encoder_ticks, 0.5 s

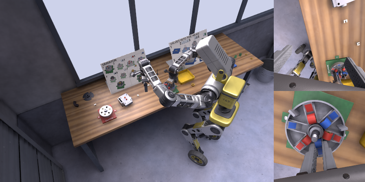R joints 87 7 -88 94 -93 92 85, 385 45 61, 0 0 -100, 2 -100 0, 13. L joints 132 46 -114 77 -64 104 -114, 471 308 285, 0 0 -100, 61 -80 0, 110. Torso joints 343. Base. Camera -127 1060 1371, 44 -47 -77, -80 -59 -9
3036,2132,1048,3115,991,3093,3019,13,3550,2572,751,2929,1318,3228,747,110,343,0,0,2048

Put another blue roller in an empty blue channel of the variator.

3034,2132,1047,3115,989,3092,3020,28,3550,2572,751,2928,1318,3228,746,110,343,0,0,2048
